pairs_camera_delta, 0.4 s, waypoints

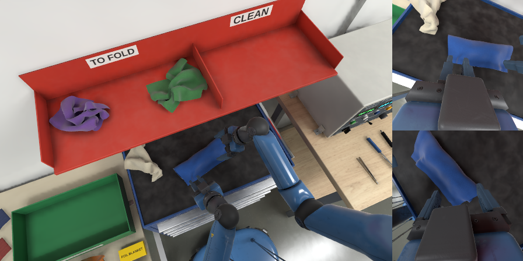R 97 70 975, -50 35 79, -7 -93 37, 86. L 0 199 909, -42 -28 86, 82 -52 23, 24. Base. Camera 991, -2 -44 -90

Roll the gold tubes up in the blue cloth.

R: position x=-33 y=+3 z=+13 rotation rx=+1.8 ry=-6.9 rz=-27.3 | L: position x=+0 y=+0 z=+0
